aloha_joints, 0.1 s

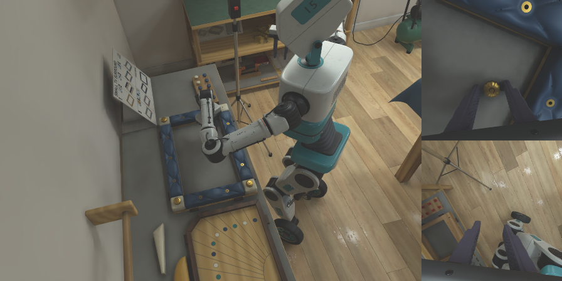R joints 92 75 -73 128 -77 104 134, 332 -307 178, 0 0 -100, -98 -19 -1, 44. L joints 64 49 -70 105 74 -94 39, 444 235 15, 0 0 -100, -24 -97 0, 47. Torso joints 343. Base. Camera -253 1059 1242, 42 -49 -76, -83 -55 -10
[1.115, 0.851, -1.221, 1.839, 1.288, -1.648, 0.686, 0.37, 1.614, 1.302, -1.278, 2.240, -1.352, 1.818, 2.347, 0.34, 0.343, 0.000, 0.000, 0.000]

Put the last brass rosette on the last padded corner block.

[1.114, 0.852, -1.221, 1.839, 1.287, -1.647, 0.686, 0.05, 1.614, 1.302, -1.278, 2.240, -1.351, 1.818, 2.347, 0.34, 0.343, 0.000, 0.000, 0.000]
